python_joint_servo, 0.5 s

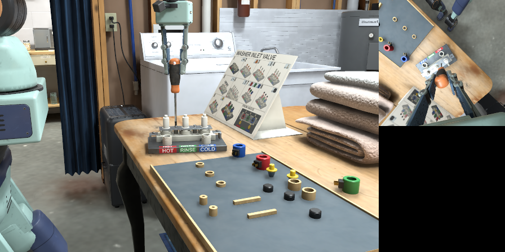R joints 7 50 69 93 131 -71 11, 448 314 1003, 0 1 -100, -87 50 0, 32. Torso joints 375. Camera 160 -765 1112, 28 93 -25, 96 -29 0
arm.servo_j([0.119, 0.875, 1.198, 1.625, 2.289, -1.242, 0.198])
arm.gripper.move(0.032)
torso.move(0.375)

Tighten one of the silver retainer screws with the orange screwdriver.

arm.servo_j([0.040, 0.767, 1.008, 1.622, 2.447, -1.146, 1.014])
arm.gripper.move(0.000)
